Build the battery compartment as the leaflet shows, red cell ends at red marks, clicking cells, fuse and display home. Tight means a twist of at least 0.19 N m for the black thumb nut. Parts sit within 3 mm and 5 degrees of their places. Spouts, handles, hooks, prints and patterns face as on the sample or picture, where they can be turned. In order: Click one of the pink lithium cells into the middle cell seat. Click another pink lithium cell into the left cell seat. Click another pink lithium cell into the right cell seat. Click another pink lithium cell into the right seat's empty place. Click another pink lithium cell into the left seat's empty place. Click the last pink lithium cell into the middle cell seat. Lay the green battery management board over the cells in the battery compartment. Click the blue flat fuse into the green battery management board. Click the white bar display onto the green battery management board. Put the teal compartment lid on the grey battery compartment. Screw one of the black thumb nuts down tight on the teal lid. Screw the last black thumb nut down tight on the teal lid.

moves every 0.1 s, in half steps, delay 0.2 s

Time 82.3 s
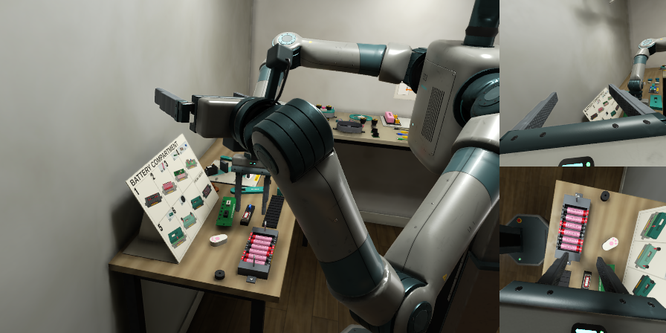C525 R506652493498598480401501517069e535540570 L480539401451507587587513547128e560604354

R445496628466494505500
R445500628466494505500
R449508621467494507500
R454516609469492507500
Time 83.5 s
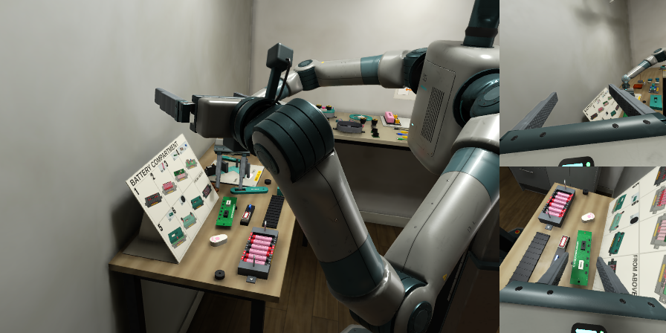C525 R488655533495580440400500507069e562566607 L480539401451507587587513547128e559604354

R500536477500500500490
R500570454
R499584444
R498572451e471544450
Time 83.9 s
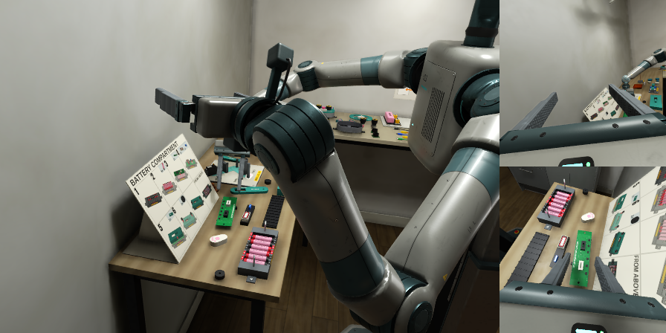C525 R488658531495580440400500507060e562567606 L480539401451507587587513547128e560604354

R498550465
R502534477
R501518489
hold
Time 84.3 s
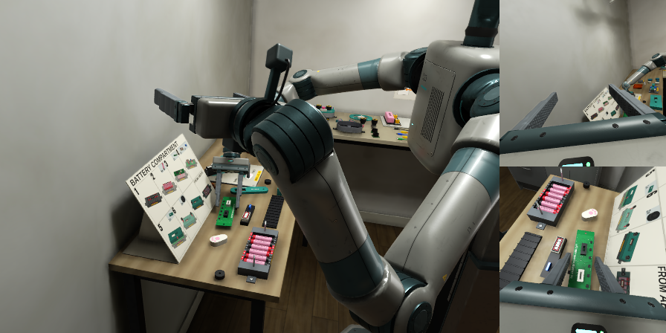C525 R487669523496580440400500507059e557574599 L480539401451507587587513548128e560604354

hold
hold
hold
R504498499500500500460
R504498499500500500460
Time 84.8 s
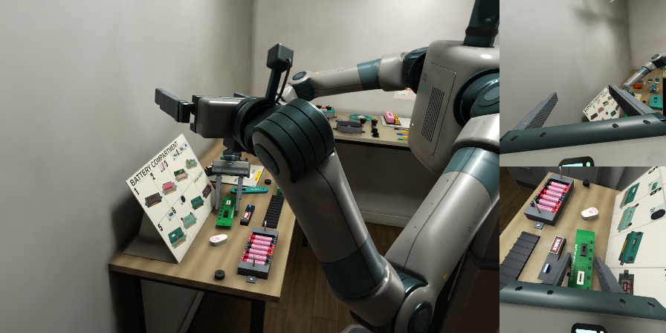C525 R487671522495580440400500507059e557576597 L480539401451507587587513548128e560604354

R502498501500500500490
R502498501500500500490
R502498501500500500490
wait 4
R502474501
R502446501
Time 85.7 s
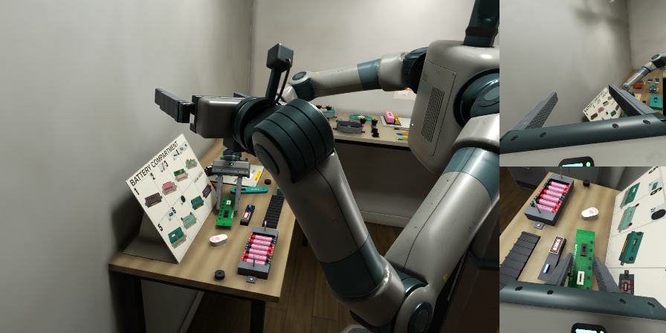C525 R487671522495580440400500507052e557576597 L480539401451507587587513548128e560604354

R502410499
R505392495
R523400462500502500500
R541422424500504500500
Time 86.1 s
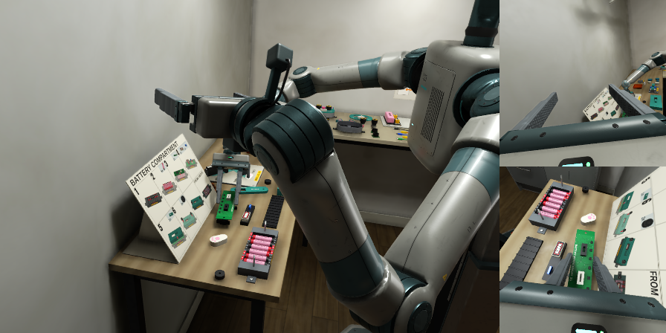C525 R487662522495580440400500508052e557571600 L480539401451507587587513547128e560604354

R559450392500506500500e478448488
R564470376500508500500e464452469
R569484370499508498500e456456454
R571492368499508498500e448454440
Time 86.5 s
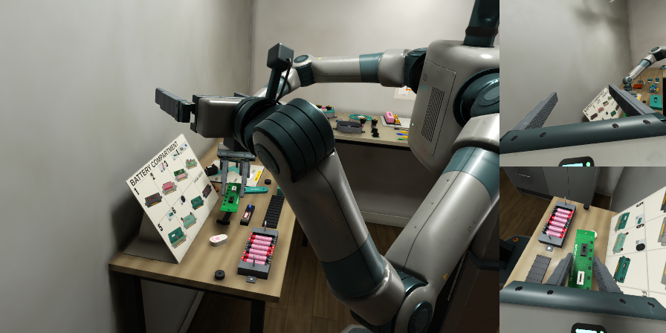C525 R493651510493580440401499510052e556561602 L480539401451507587587513547128e560604354

R571498368498508501500
R571502370498508501500e441464415
R569508376498508499500e450494419
R562512389499508498500e464528433
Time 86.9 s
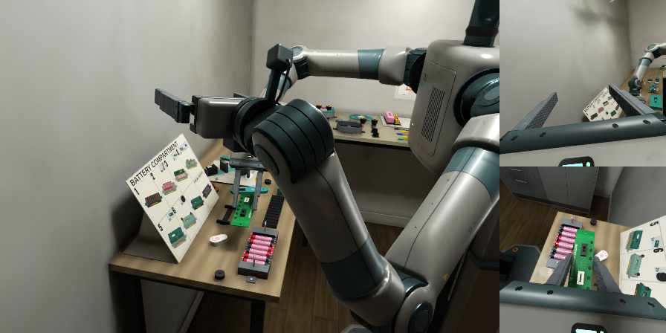C525 R503650489490580441401499515052e548552593 L480539401451507587587513548128e560604354

R550520411499510498500e478550450
R536522436498510501500
R521516463
hold
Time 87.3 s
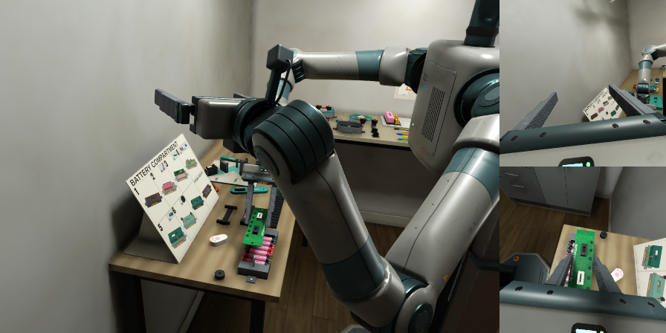C525 R512653471488580442402500520052e541554582 L480539400451507587587513548128e560604354

hold
hold
R504500501
hold
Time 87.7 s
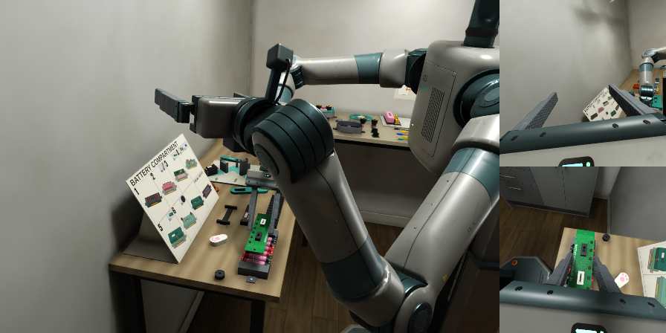C525 R514654468487580441402500522052e541559580 L480539401451507587587513547128e559604354

hold
R503510503
R503522503
R504532501
R502536501
